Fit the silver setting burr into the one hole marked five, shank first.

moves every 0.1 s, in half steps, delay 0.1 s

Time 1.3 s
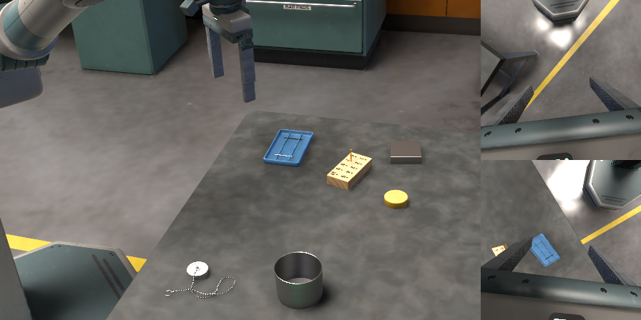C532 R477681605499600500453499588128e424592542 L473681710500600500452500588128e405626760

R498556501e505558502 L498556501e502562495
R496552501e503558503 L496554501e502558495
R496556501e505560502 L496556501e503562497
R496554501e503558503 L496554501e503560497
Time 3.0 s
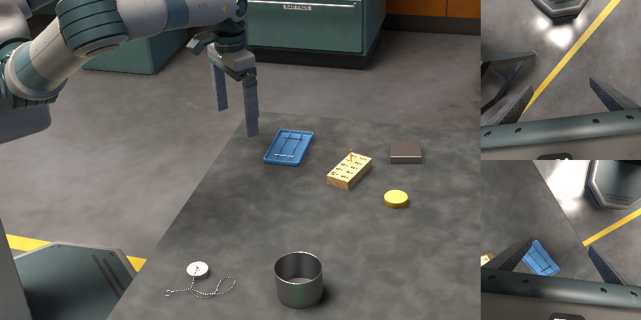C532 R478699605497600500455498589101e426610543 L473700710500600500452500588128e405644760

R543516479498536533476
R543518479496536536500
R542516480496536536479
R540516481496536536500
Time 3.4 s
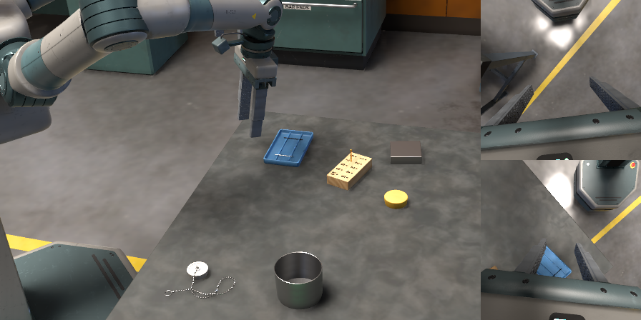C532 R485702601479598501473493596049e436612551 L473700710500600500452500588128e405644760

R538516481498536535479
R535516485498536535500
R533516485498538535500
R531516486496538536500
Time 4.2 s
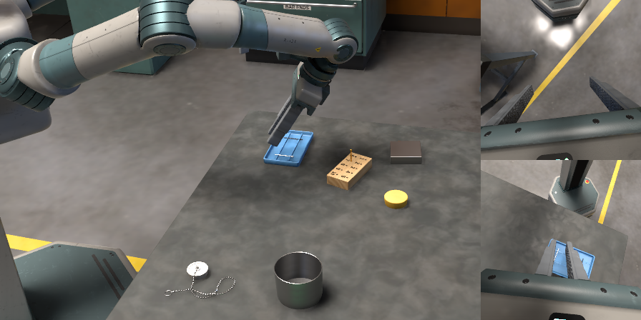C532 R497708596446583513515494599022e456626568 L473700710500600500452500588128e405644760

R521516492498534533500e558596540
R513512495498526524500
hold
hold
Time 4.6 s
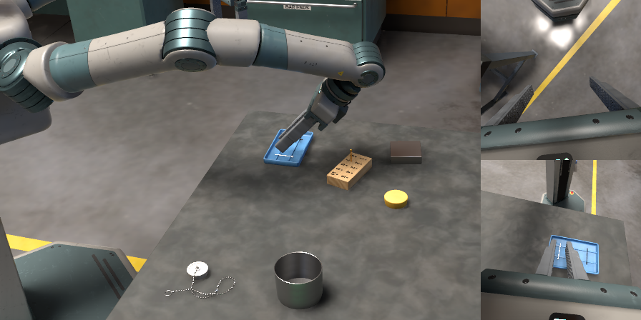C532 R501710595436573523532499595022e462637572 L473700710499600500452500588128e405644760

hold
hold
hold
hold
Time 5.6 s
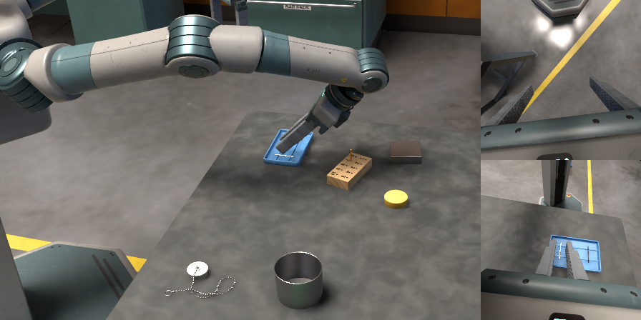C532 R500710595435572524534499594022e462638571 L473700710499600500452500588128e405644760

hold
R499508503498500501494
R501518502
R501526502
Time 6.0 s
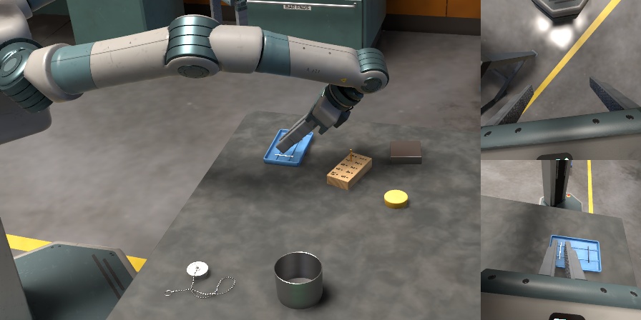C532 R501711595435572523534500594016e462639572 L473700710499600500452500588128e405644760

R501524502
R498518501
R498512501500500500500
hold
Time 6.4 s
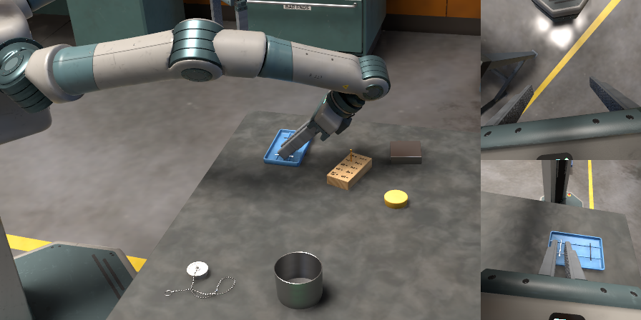C532 R501715595435572523534500594016e463641573 L473700710499600500452500588128e405644760

hold
hold
R496498501500500500484
hold
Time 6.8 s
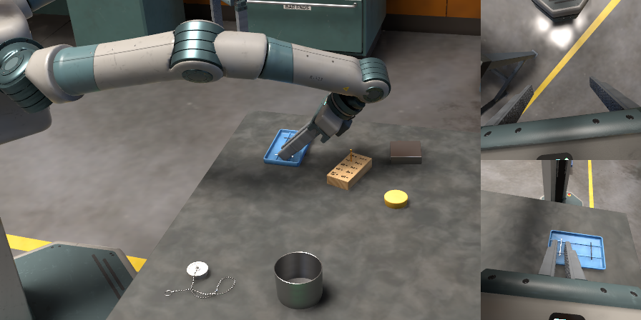C532 R501716595435572523534500594014e464641573 L473700710499600500452500588128e405644760

hold
hold
hold
hold
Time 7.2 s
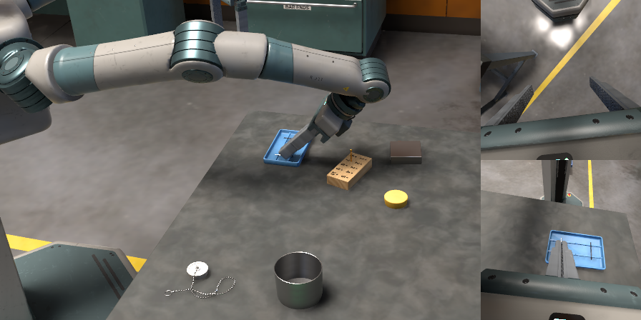C532 R501716595434572523534501594001e464641573 L473700710499600500452500588128e405644760

hold
R496486501
R497472499499498498500
R501456497499494485500
R505446492498490471500
R512442487499488458500
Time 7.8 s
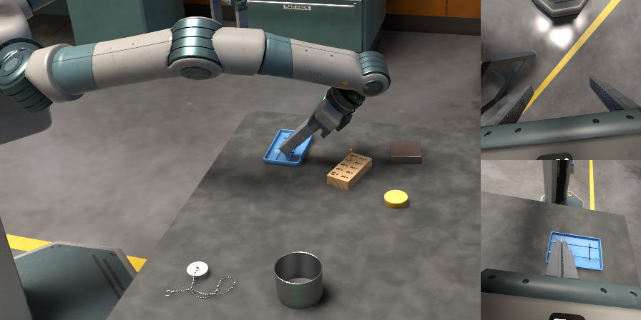C532 R502711595438575521532499595001e461636571 L473700710499600500452500588128e405644760

R516444481497486452500
R523448476499486451500
R528454472497486452500
R533458468496486450500
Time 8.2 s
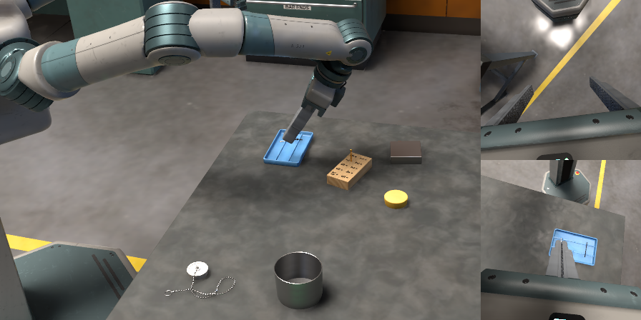C532 R505703591458589517524493597001e452625562 L473700710499600500452500588128e405645760

R534462466496486450500e444462449
R534468461496486450500e443472447
R538472460498486449500e445482444
R539478457496486450500
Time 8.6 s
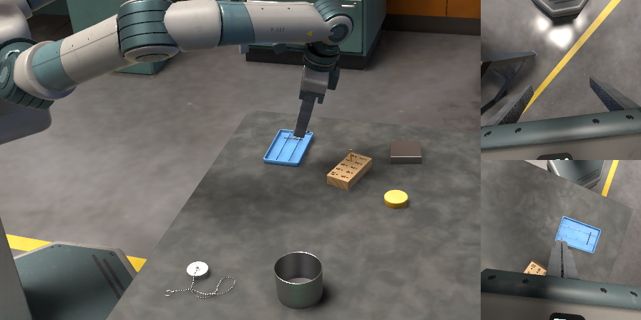C532 R511698586481597513514489598001e442620552 L473700710499600500452500588128e405645760

R541482457496484450500
R539486457497484452500
R539490457497486452500
R539496455498486449500
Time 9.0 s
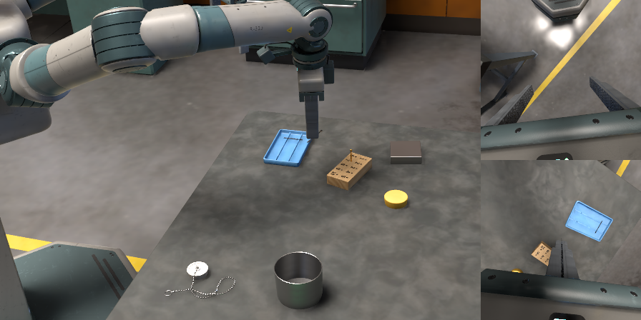C532 R518696579506599511503488599001e433621542 L473700710499600500452500588128e405645760

R539500457498486449500
R536504459498486449500
R534508461496486450500
R531514465496486450500e448568436
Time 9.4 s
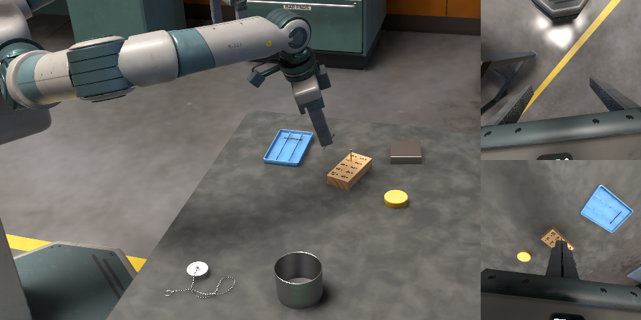C532 R524697571531594512493490599001e424630530 L473700710499600500452500588128e405645760

R528518468496484450500e445550446
R525522471496484450500
R520526475496484450500
R514530480497486452500
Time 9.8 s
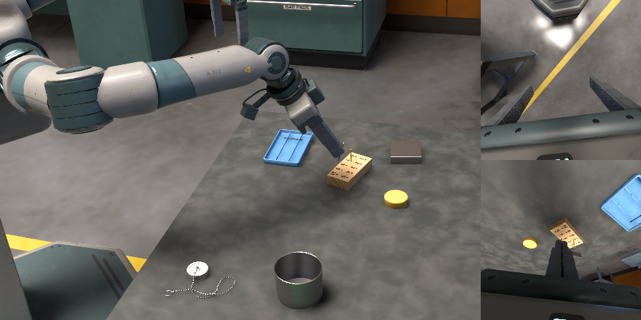C532 R529701566554583514482495598001e415636521 L473700710499600500452500588128e405645760

R509532484497486454500
R501524491498490467500
hold
hold
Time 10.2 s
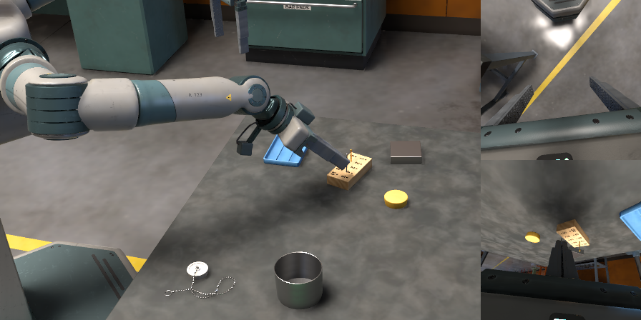C532 R531706564569570517476500597001e409636519 L473700710499600500452500588128e405645760

hold
R498498501
hold
R498498501
R497506499
R497512499502500499500
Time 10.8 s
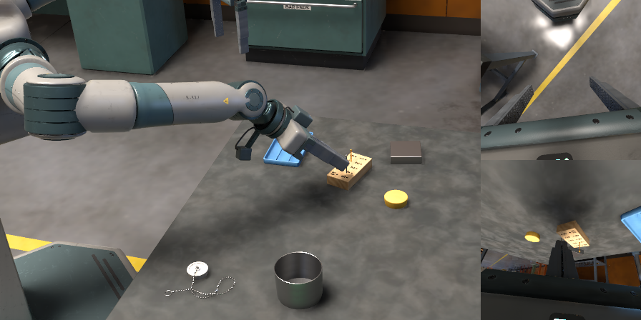C532 R531706564570570517476500597001e409636518 L473700710499600500452500588128e405645760

R497514499
R497510499
R498506501499500498500
R498504501
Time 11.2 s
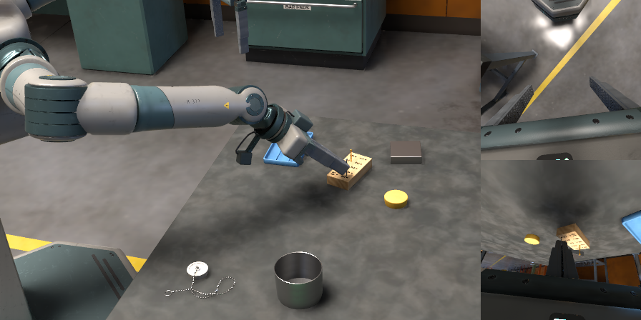C532 R531708564570570518476499597001e409637518 L473700710499600500452500588128e405645760

R498504501
R498504501
hold
R496502501
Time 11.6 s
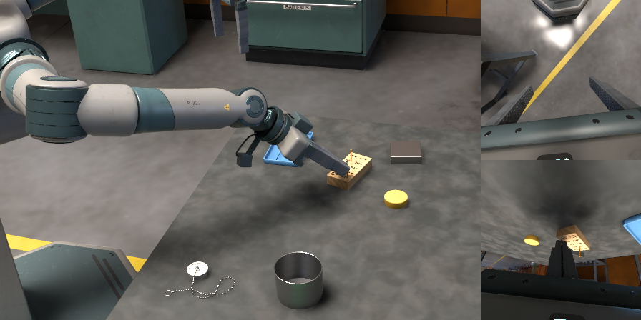C532 R531709564570569517476500597001e409637518 L473700710499600500452500588128e405645760

hold
R496498501
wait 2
R498500501
R498504501
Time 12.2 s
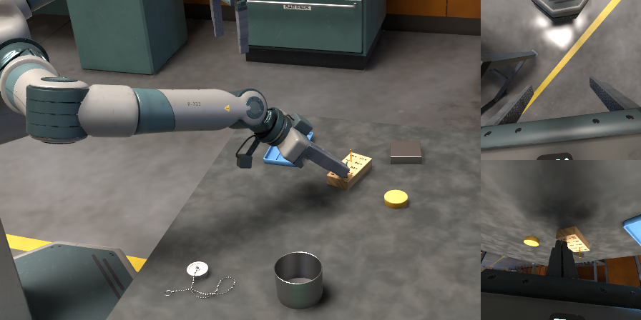C532 R531710564570569517476500597001e409637518 L473700710499600500452500588128e405645760

R498508501
R496508501
R496506501
hold
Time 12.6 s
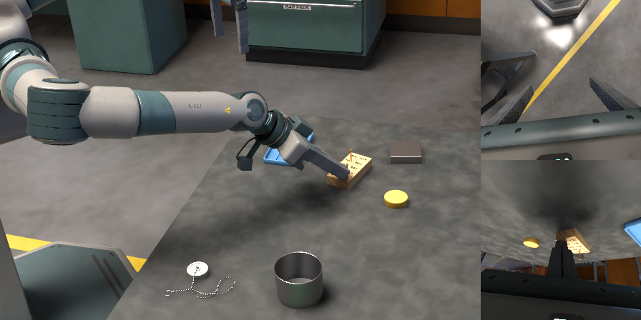C532 R531711564570569517476500597001e410638518 L473700710499600500452500588128e405645760

hold
hold
R498496501500500500512
hold
hold
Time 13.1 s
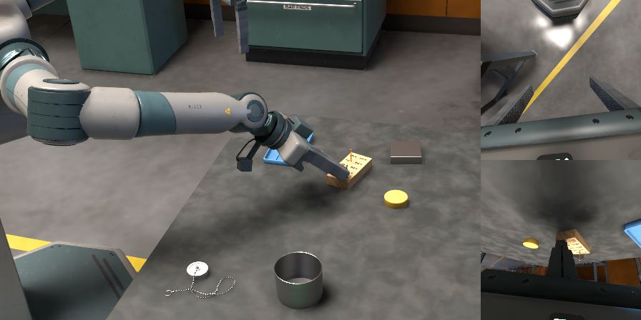C532 R531712564570569517476500597013e410638518 L473700710499600500452500588128e405645760

hold
R496496500
R489488498
R480476497
R464454495
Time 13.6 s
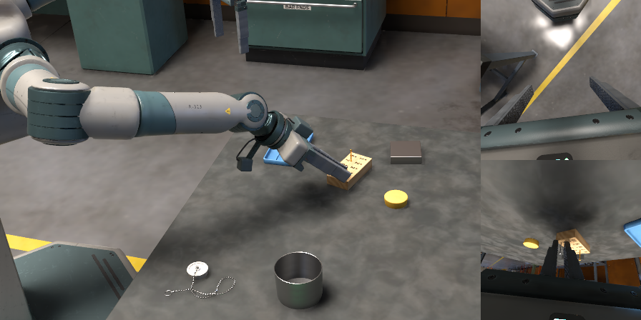C532 R530711564570569517476500597013e409637518 L473700710499600500452500588128e405645760

R452432491500500500517
R439408487
R433390487500500500535
R438388489
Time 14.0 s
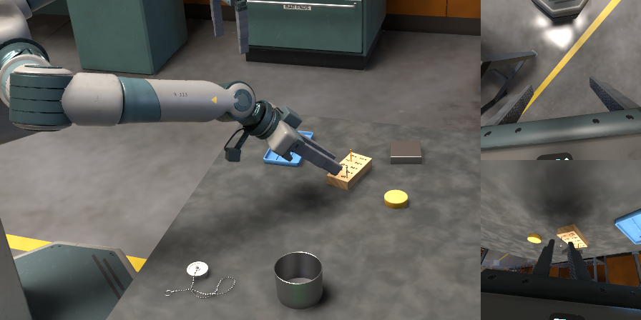C532 R523701562570569517476500597045e399626518 L473700710499600500452500588128e405645760

R450400491
R467432493
R482462498
hold
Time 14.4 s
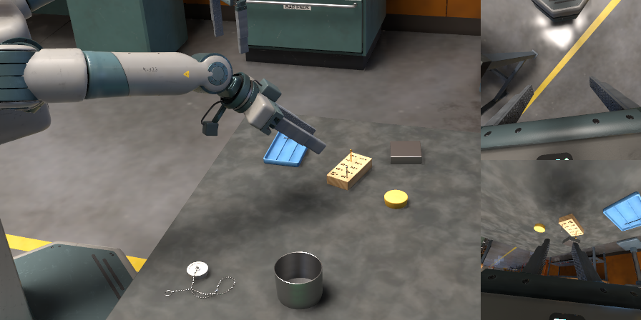C532 R516686560570569517476500597050e391620519 L473700710499600500452500588128e405645760

hold
hold
hold
hold
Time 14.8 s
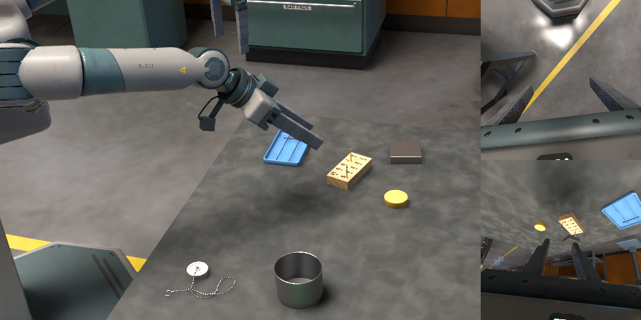C532 R516686560570569517476500597050e390620519 L473700710499600500452500588128e405645760

hold
hold
hold
hold
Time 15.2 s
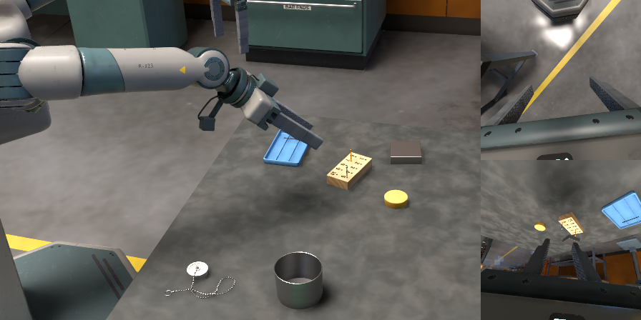C532 R516686560570569517476500597050e390620519 L473700710499600500452500588128e405645760

hold
hold
hold
hold
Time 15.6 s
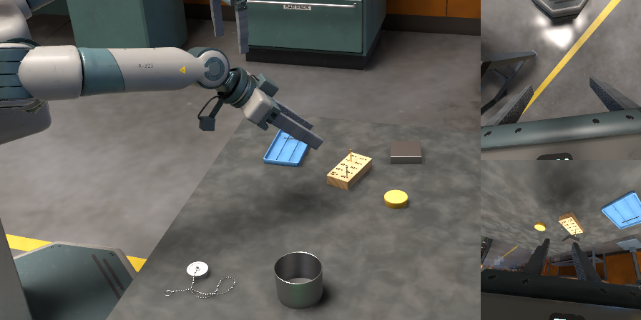C532 R516686560570569517476500597050e390620519 L473700710499600500452500588128e405645760

done
